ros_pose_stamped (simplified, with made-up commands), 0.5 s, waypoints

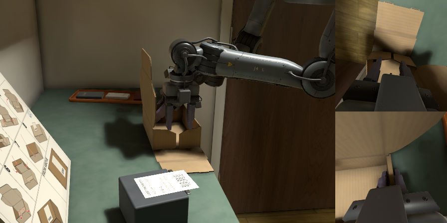R 509 -109 830, 64 -11 -76, 7 -98 20, 22. L 460 114 883, 1 0 -100, 100 7 1, 51. Base. Camera 624 1017 1242, -13 -93 -33, -99 13 2
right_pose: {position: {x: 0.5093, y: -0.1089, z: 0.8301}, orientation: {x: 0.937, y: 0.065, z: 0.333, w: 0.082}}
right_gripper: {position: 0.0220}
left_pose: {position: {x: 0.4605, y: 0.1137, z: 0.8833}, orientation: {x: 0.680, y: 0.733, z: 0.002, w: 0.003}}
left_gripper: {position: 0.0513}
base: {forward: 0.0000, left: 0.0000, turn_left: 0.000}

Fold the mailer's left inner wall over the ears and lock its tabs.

right_pose: {position: {x: 0.5054, y: -0.1024, z: 0.8845}, orientation: {x: 0.958, y: 0.038, z: 0.284, w: 0.011}}
right_gripper: {position: 0.0367}
left_pose: {position: {x: 0.4590, y: 0.1355, z: 0.8998}, orientation: {x: 0.758, y: 0.648, z: 0.067, w: -0.030}}
left_gripper: {position: 0.0373}
base: {forward: 0.0000, left: 0.0001, turn_left: 0.000}
